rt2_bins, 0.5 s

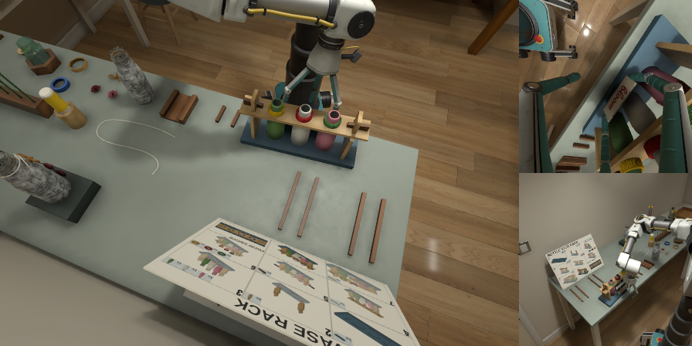R 387 -82 35, 19 -14 -97, 91 -35 23, 112, tips 0 -62 199, 52 31 200, -56 32 199. Base. Camera 846 -239 656, -41 1 -91, 7 100 -2

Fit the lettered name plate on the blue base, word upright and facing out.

0 127 126 124 138 123 129 114 128 128 128 129 128 127 130 127 128 128 128 128
